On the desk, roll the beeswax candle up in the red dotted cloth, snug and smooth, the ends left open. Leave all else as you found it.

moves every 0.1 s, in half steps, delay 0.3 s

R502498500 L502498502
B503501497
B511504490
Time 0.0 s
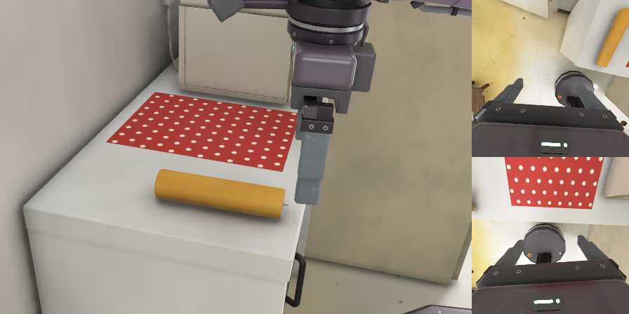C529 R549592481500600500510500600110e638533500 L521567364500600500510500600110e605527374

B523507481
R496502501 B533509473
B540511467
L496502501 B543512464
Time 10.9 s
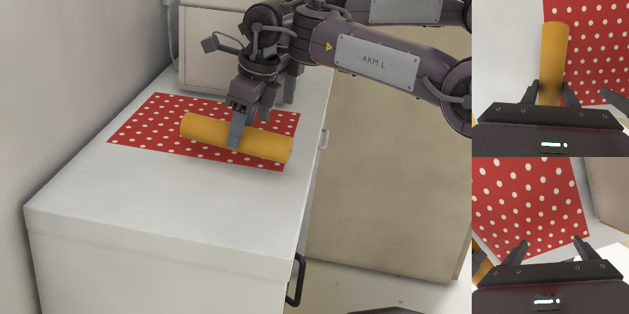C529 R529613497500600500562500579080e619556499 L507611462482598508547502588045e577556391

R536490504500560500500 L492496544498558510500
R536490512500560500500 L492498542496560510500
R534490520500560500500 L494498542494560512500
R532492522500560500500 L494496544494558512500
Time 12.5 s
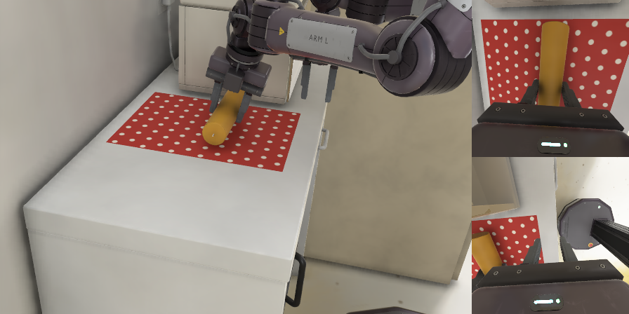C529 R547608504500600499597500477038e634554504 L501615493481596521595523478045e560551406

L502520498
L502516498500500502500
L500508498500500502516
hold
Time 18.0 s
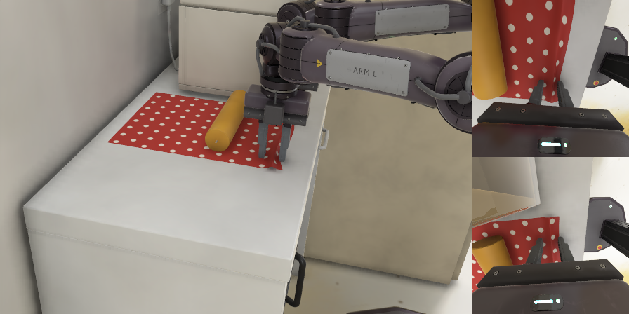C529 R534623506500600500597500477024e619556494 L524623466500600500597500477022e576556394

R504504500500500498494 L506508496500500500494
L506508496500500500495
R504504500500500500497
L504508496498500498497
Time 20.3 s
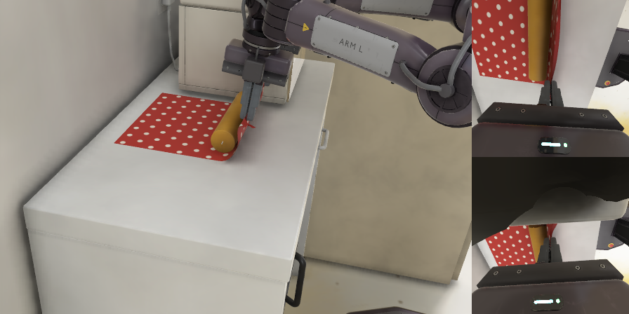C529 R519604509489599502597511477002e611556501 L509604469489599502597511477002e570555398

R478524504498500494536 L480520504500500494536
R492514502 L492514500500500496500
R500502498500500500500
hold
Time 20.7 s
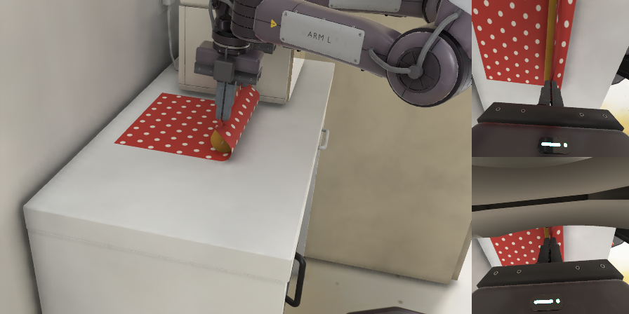C529 R508607512494600501597506477002e599554500 L499607472494600501597506477002e563552405

hold
hold
hold
hold
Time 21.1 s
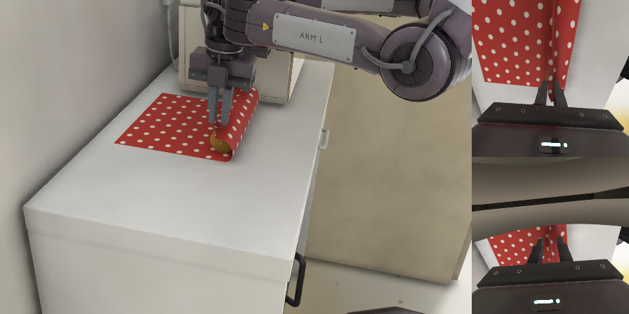C529 R507609512496600500597504477035e596553499 L498609472496600501597504477019e562551407

R498498500 L498500500
R476502506 L474502506
R454506512 L450506510
R454514510 L452514510
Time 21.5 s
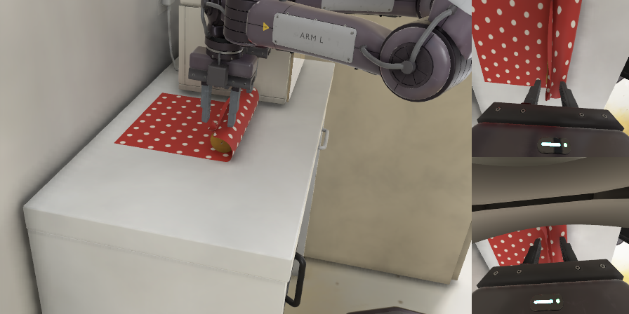C529 R507609512496600501597504477038e596553499 L498609472496600501597504477038e562551407

R468522506 L466522506
R482530504 L482530504
R490534502 L490536502
R494536500 L494538498
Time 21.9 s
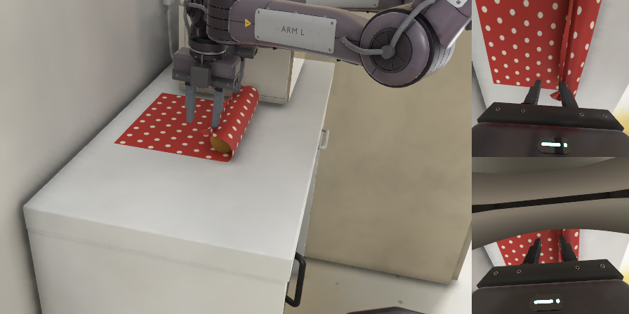C529 R499611514496600500597504477038e588550498 L490611474497600501597503477038e555548410

R498534500 L496532498
R500518498 L500518500
R500504498 L500504500
hold
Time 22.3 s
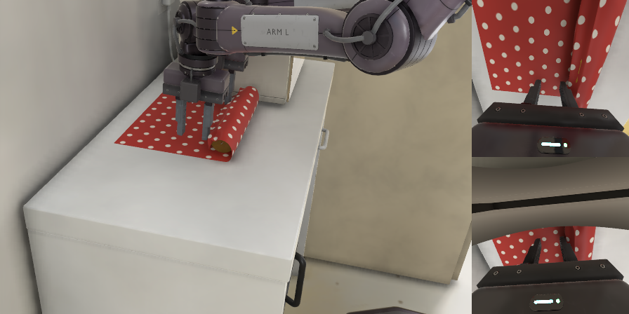C529 R496620515496600500597504477038e583548496 L486620474496600501597504477038e550545412

hold
hold
hold
R504496500
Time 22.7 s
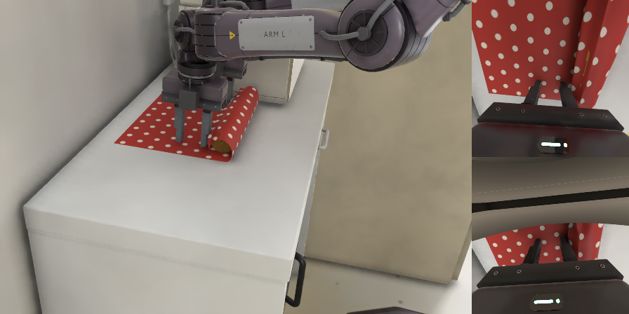C529 R495621515496600500597504477038e583548495 L486622475496600501597504477038e549545412

hold
hold
hold
R502498500
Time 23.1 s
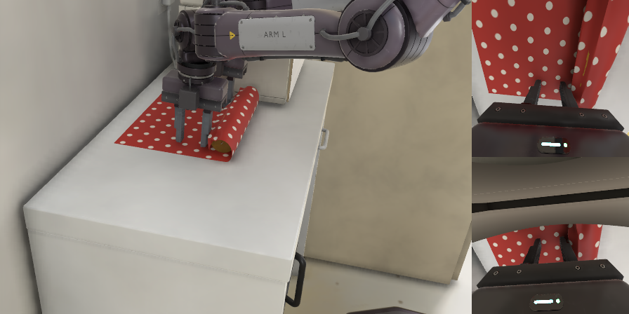C529 R496621515496600501597504477038e583548495 L486622475496600501597504477038e549545412

R500482500 L502484496
R500452500 L500460494500500502500
R502428498504496506500 L500438486500500504500
R506418492506488518500 L502426476502500506500
R512434484510480532500e576528500 L508434458502500508540
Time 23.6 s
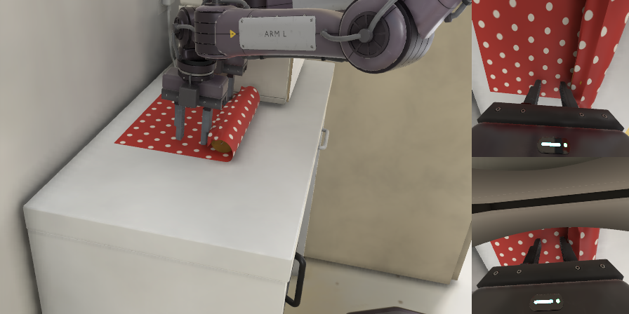C529 R495618515496600501597504477038e583548496 L486619474496600501597504477038e550545412

R518460478518472546500e606530478 L518458436502500508540
R522476472526466554500 L526478422502500508540
R522480472530466556500 L528488418502500510540
R520484472534464550540 L526492416502500510540
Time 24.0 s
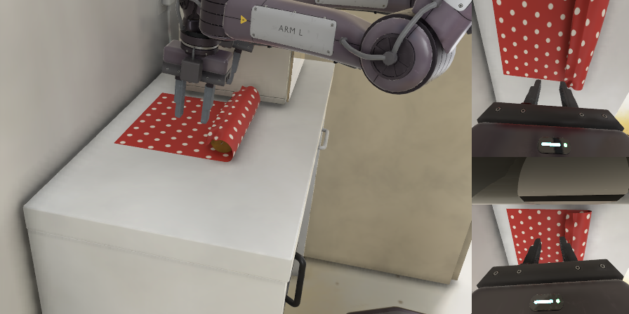C529 R497603512473596507596528492038e601554496 L487605465490599502597510477043e559551404

R518492470540458538540 L526494416502500510538
R518502468544454524540 L524496426502500508500
R520510468546452508540 L520496442500500506500
R520514470548450498540 L514496462500500504500
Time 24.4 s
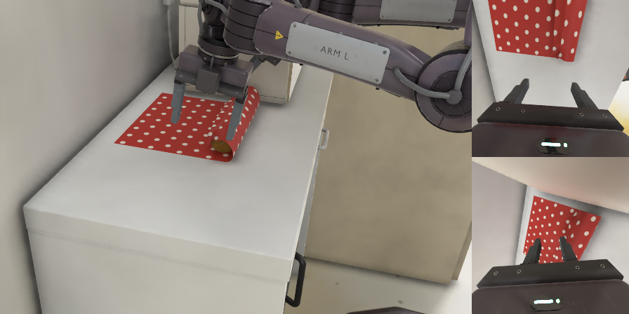C529 R501600506440579515580556524038e621555491 L492603449483599504596517478093e569555394

R518516470550450496540 L506498482
R518516468552452496540
R518516468552452494537
R518516472548456494500
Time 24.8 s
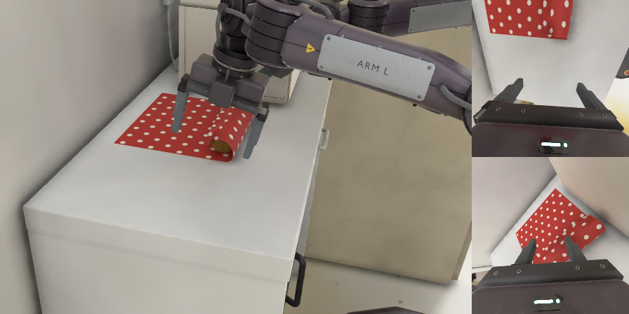C529 R505602499430569517559543569066e631554503 L496602438479598505595522478110e579556385

R516514476542464496500
R512508482530474498500
hold
R502500498502498500500
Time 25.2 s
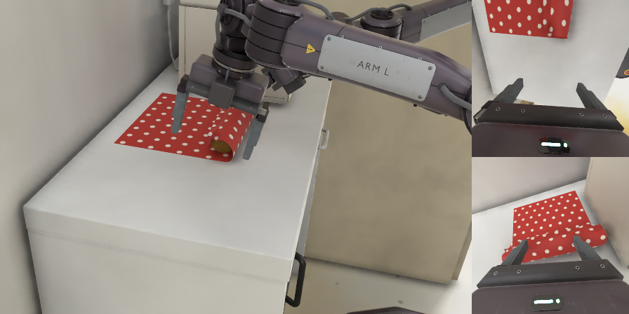C529 R509606492426565517528506596108e630553515 L496602438479598505595521478110e579556385

hold
hold
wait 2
L502500500
R502498500
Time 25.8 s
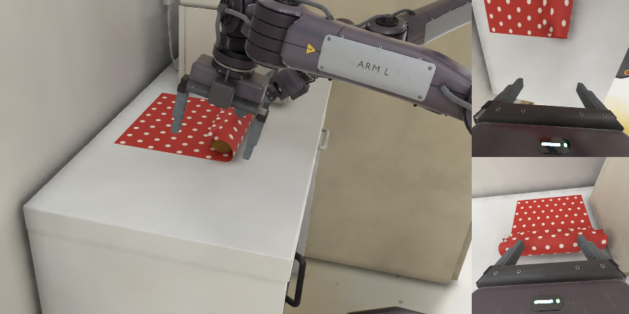C529 R510607491425564517523500597110e629553516 L496602438479598505595521478110e579556385

hold
L502498500
hold
R500500500
R494510500
R490520502
R490518502
R492510502
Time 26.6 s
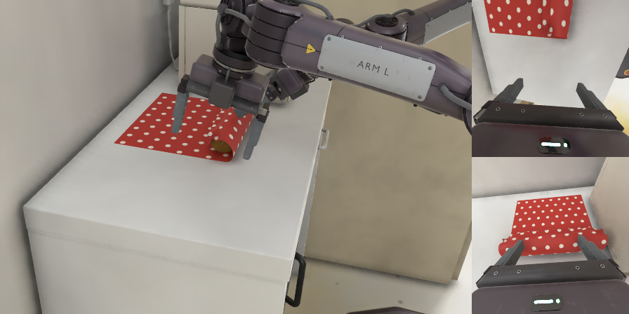C529 R509607491425564517523500597110e629553516 L496602438479598505595521478110e579556385

R488502502
R480498504
R466500508
R452504512
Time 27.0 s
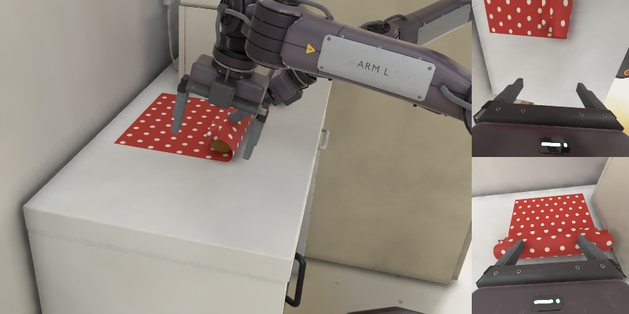C529 R506610492425564518523500597110e626553514 L496602438479598505595521478110e579556385

R442512514
R434522516
R434530516
R434530516
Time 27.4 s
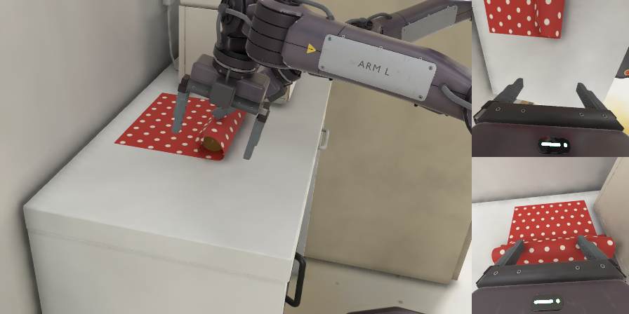C529 R498609494425564518523500597110e621554513 L496602438479598505595521478110e579556385

R438520516
R450516512
R464512508
R474506506
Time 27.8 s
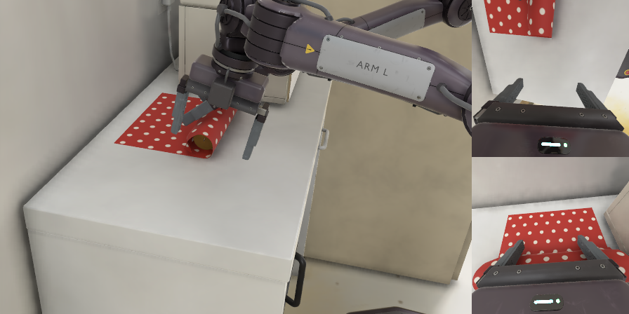C529 R482615498425564518523500597110e608555510 L496602438479598505595521478110e579556385

R480494506
R488480504
R516464496e516502516
R546454490
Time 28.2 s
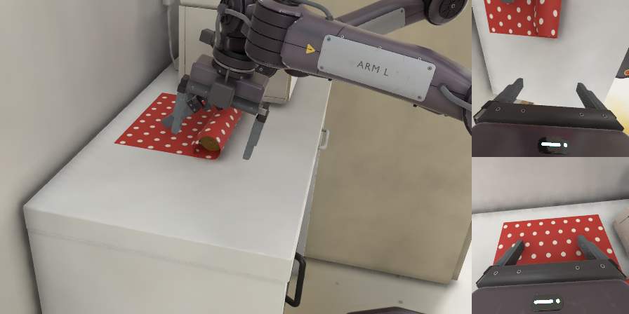C529 R474617500425564517523500597110e598553508 L496602438479598505595521478110e579556385

R562454486
R562460486
R558478486
R550496488
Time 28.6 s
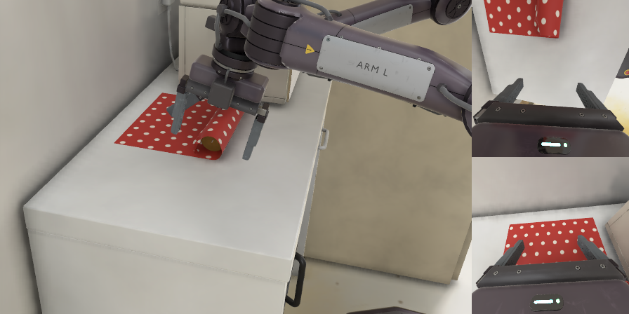C529 R481609498426564517523500597110e607554512 L496602438479598505595521478110e579556385

R528502494
R508500498
hold
hold
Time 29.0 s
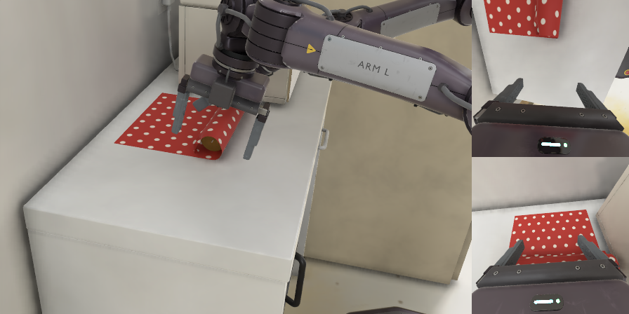C529 R491606495425564517523500597110e615554513 L496602438479598505595521478110e579556385

R532498492
R562498486
R570500484 L504498500500500502500
R556502488e534494512
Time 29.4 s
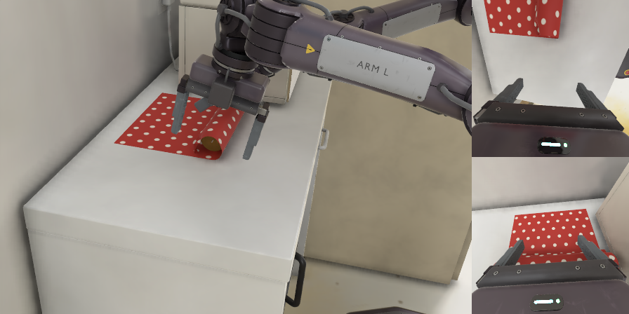C529 R493606495426564517523500597110e617554514 L496602438479598505595521478110e579556385

R524512492
R496522502
R488520502
R488512502
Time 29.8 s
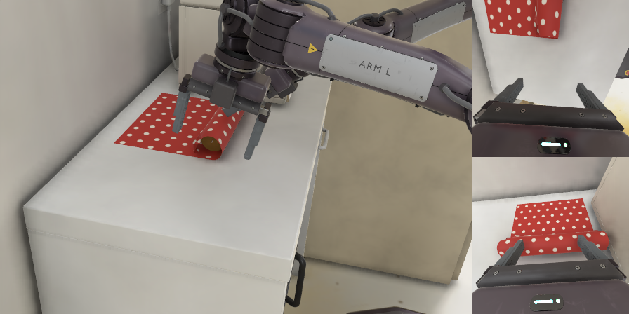C529 R505607492425564517523500597110e625553516 L496602438478598505595522478110e579556384

R488504504
R482504504
R466504508
R452508512
